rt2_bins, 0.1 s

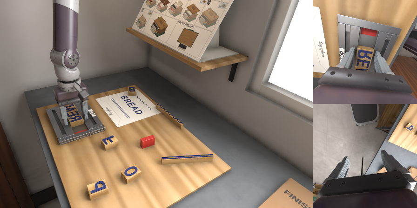R 346 -51 287, 0 0 -100, 0 100 0, 94. L 84 433 41, 0 -1 -100, -53 -85 1, 59. Base. Camera 569 -29 514, -31 78 -54, 91 40 6

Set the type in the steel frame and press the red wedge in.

0 128 128 128 128 128 128 0 128 129 134 129 128 126 96 128 128 128
